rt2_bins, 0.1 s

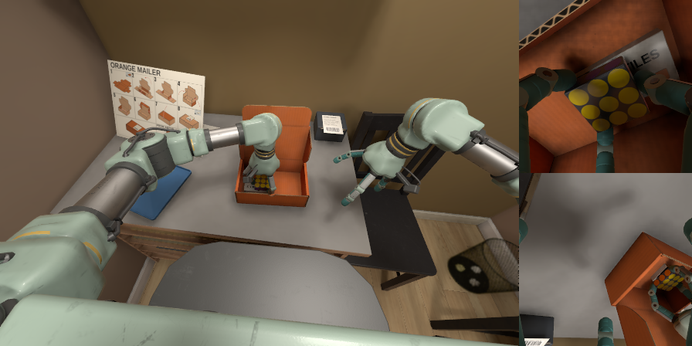R 458 -236 139, 3 28 -96, -3 96 28, 142, tips 0 -82 147, 71 41 147, -71 41 146. L 509 26 33, 0 0 -100, -1 100 0, 61, tips 0 37 146, 33 -19 146, -35 -20 146. Base. Head 5 52. Camera 102 5 614, 61 6 -79, 9 -100 0

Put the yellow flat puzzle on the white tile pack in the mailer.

0 128 128 128 128 128 128 0 128 128 128 128 128 128 128 128 128 128 128 128 128 128 128 173 128 128 128 128 128 128 128 128 128 128 128 128 128 128
